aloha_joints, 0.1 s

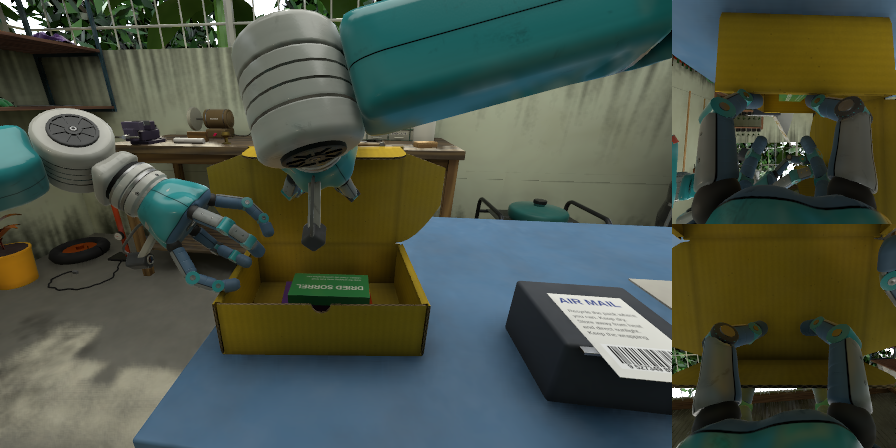R joints 87 18 -87 94 18 -89 60, 561 18 199, 93 -2 -38, 28 70 66, 65, tips 0 -32 123, 32 0 123, 0 46 124, -46 0 124. L joints 43 39 -37 84 100 -67 -104, 497 109 103, 0 -81 -59, 70 42 -58, 64, tips 0 39 123, 38 0 123, 0 -38 123, -38 0 123. Torso joints 467. Base. Head 0 22. Camera 166 0 278, 93 0 -37, 0 -100 0
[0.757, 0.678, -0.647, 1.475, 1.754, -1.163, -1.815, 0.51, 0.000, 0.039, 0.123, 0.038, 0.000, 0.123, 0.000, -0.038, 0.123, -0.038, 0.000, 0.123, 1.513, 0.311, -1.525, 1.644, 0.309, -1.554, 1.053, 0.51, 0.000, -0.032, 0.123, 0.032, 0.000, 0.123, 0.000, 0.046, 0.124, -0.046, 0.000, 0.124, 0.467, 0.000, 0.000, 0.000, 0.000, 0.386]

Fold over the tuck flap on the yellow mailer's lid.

[0.762, 0.677, -0.646, 1.464, 1.756, -1.169, -1.817, 0.53, 0.000, 0.042, 0.123, 0.043, 0.000, 0.123, 0.000, -0.039, 0.123, -0.039, 0.000, 0.123, 1.502, 0.314, -1.516, 1.604, 0.387, -1.498, 1.016, 0.40, 0.000, -0.032, 0.123, 0.032, 0.000, 0.124, 0.000, 0.019, 0.119, -0.016, 0.000, 0.119, 0.464, 0.000, 0.000, 0.000, 0.000, 0.386]
